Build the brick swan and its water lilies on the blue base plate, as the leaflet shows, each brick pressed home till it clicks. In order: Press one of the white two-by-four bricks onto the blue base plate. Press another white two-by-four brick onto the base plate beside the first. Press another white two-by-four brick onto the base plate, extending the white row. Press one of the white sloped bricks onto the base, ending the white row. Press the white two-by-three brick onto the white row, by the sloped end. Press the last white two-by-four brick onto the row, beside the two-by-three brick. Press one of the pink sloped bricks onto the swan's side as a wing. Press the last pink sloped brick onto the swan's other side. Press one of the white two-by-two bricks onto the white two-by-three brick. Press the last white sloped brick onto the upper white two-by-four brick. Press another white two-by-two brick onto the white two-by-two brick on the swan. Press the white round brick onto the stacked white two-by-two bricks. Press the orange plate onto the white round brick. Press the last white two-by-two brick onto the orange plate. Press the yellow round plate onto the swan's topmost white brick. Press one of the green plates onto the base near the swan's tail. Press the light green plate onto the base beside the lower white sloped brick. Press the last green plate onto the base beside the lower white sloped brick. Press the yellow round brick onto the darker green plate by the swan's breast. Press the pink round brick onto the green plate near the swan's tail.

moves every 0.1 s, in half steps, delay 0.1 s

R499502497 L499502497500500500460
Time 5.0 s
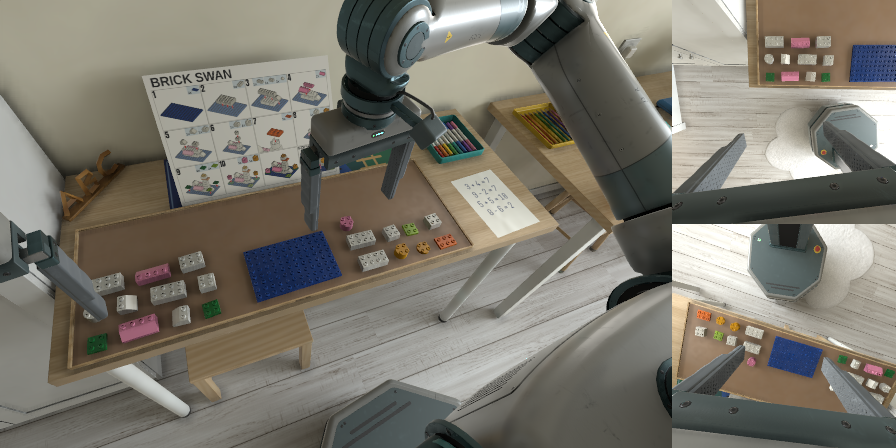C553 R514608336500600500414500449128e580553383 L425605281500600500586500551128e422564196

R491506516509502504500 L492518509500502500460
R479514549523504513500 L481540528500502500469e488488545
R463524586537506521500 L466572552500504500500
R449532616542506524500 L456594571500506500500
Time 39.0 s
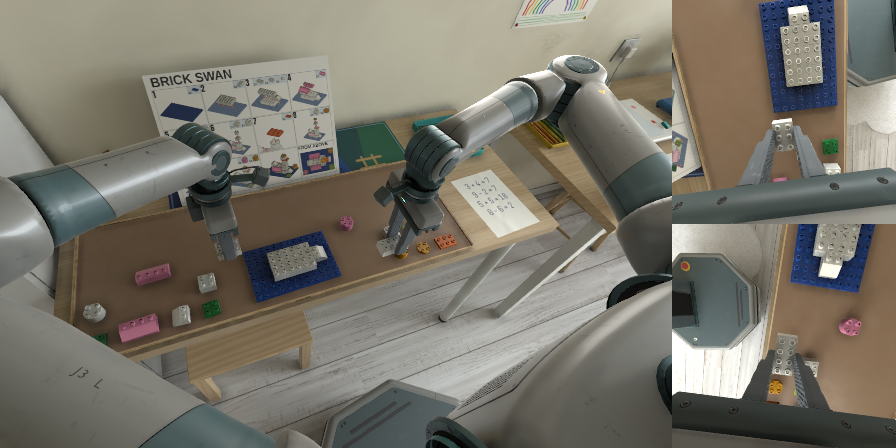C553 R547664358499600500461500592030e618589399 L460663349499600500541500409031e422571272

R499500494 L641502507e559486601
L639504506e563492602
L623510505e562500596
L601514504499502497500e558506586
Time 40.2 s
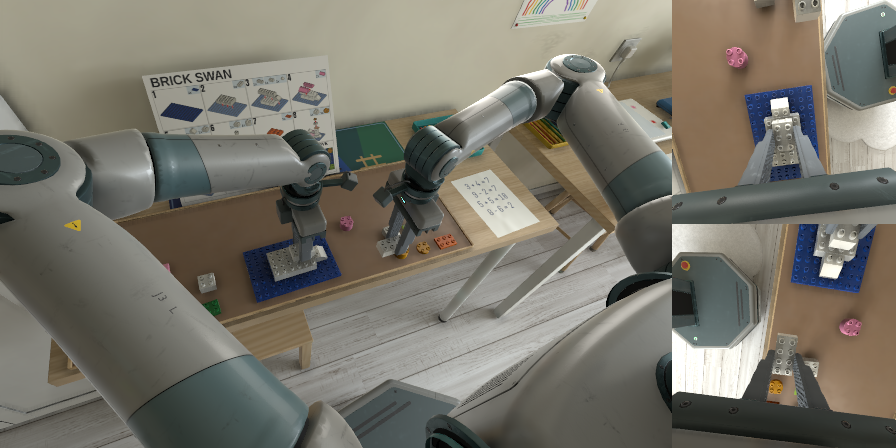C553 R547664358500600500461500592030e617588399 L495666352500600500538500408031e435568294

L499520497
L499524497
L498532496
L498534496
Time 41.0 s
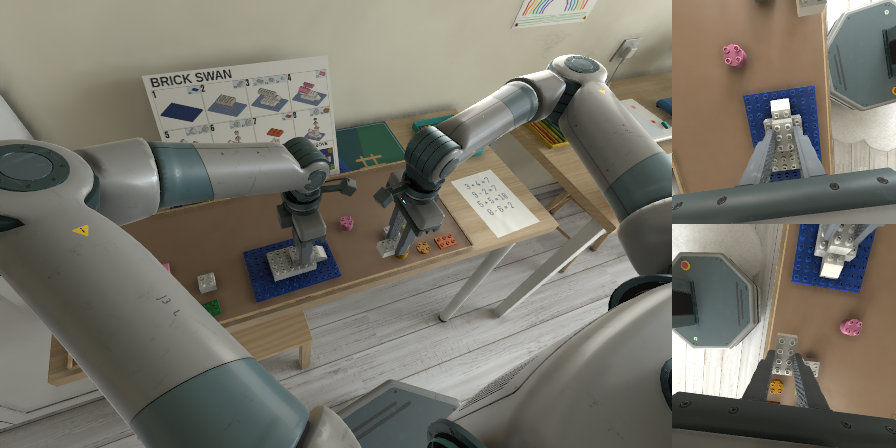C553 R547664358500600500461500592030e617588399 L495669352500600501538501408030e436571295

hold
hold
hold
hold
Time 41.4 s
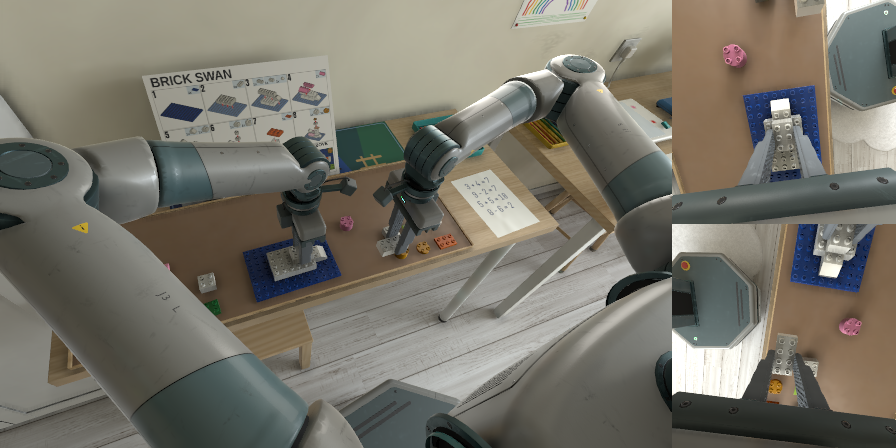C553 R547664358500600500461500592030e617588400 L495669352500600501538500408030e435570295

R493494495 L498502496499498502510
R489488495 L499500497
R486484495
R486484495 L498496496
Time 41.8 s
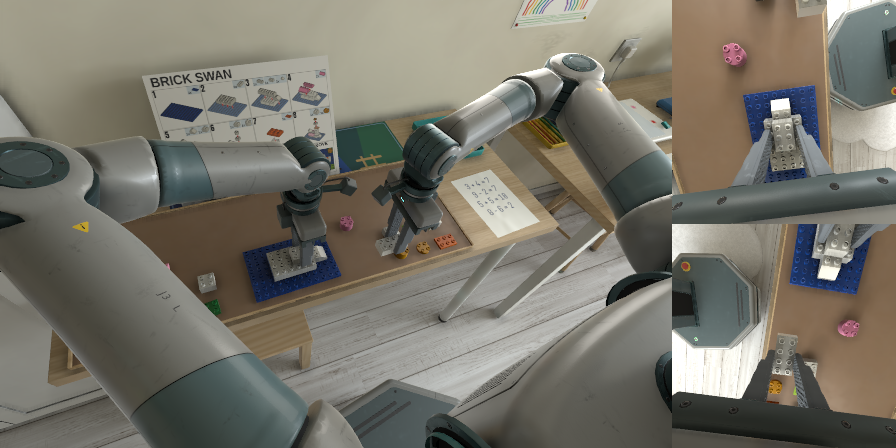C553 R545663358500600500461500592030e616588399 L495669352500600500539500408040e435570295

R486484495 L482478488500490500500
R485482494 L463458477500478500500
R486482493 L429456458501458498500e470472445
R477482491 L402468442501442498500e457478422
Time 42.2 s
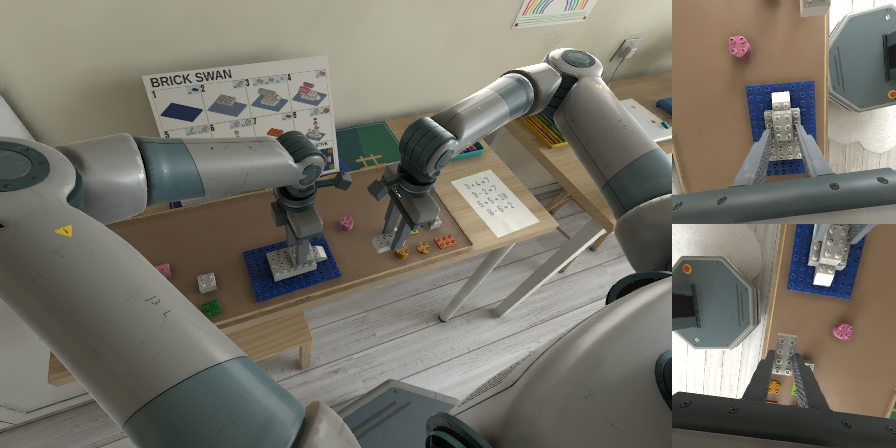C553 R543660358500600500461500592030e614586399 L491664350500600500546500411040e434568292

R438482484 L382486428500430500500e450490407
R394482478 L374496425500426500500e452502404
R361488472 L374500425500424500500e456508402
R350494472 L373502427500424500537e464510405
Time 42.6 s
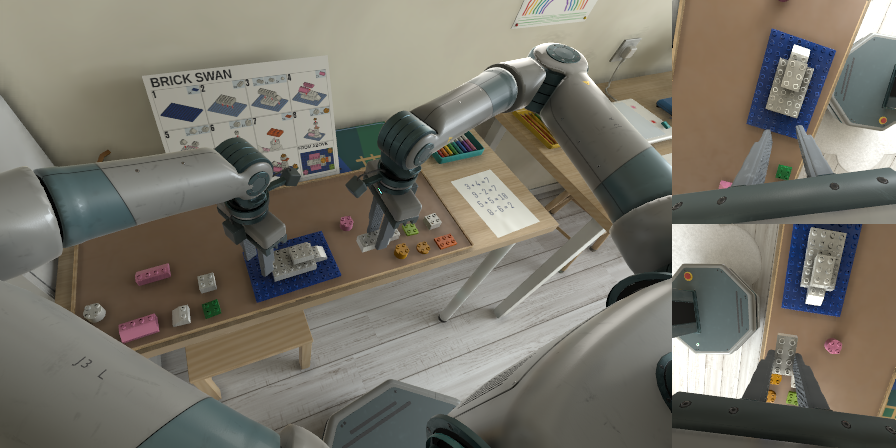C553 R531656355500600500461500592030e604583398 L471661338500600501578500438040e424565272

R350500472 L376502427497424501500e470512409
R348502473 L375502428497426501500e475514410
R348506473 L376502427499426502500e479516410
R353512474 L375504428499426502500e484514414
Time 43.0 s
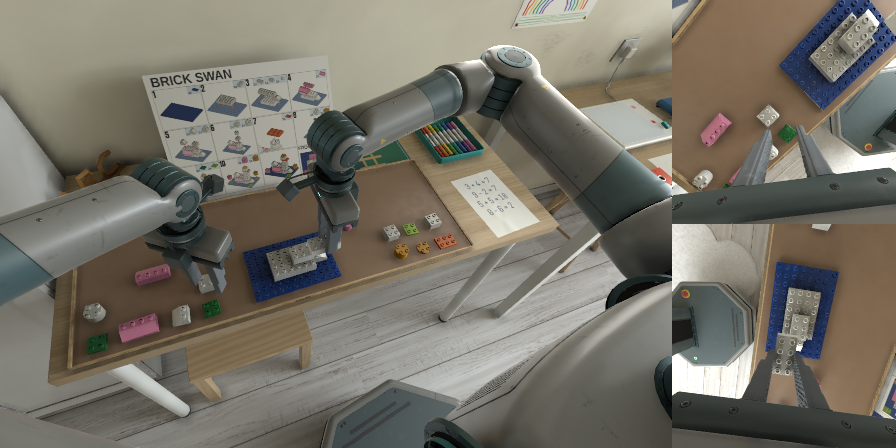C553 R505656351501600500461501592030e580583391 L449661326501600500598499480040e416568251

R378530477 L376506427499424502500e488524419
R408544483 L381514430500426500500e491536428
R446538490 L401530439500440500500e493540447
R476522496 L425542453499456502500e495532475
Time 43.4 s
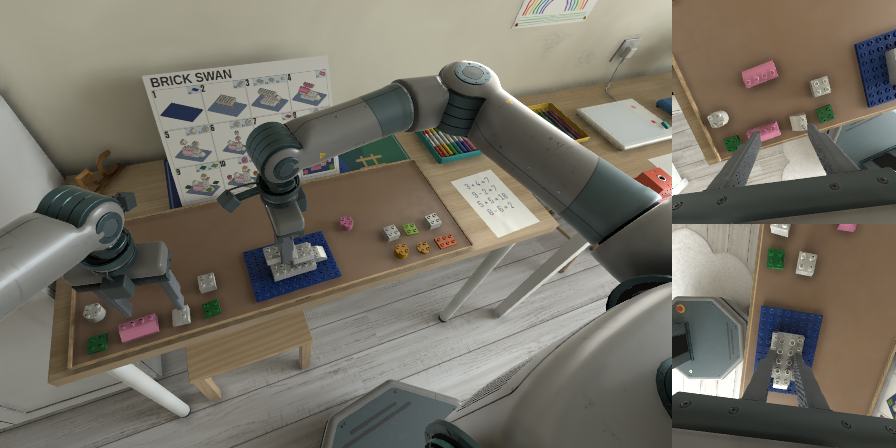C553 R484661347501600500461501592030e561587380 L428662313501600501597499525077e414573231

R493508500502502501500 L457536475499474502500
L481520489
hold
hold
